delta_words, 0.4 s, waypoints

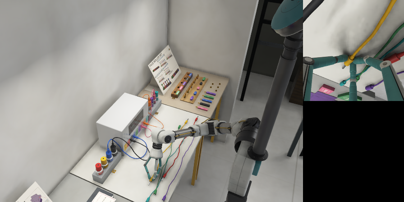R 8 1478 1093, -12 86 -49, 92 -8 -38, 5, tips 0 -20 198, 3 1 199, -4 1 199. Base. Camera 2341, 0 62 79, 100 0 0

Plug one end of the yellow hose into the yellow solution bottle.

R right 1 up 47 tipaway 9 ccw 6 tipleft 4 open 21t500519494i472484484m529484484 B500500500
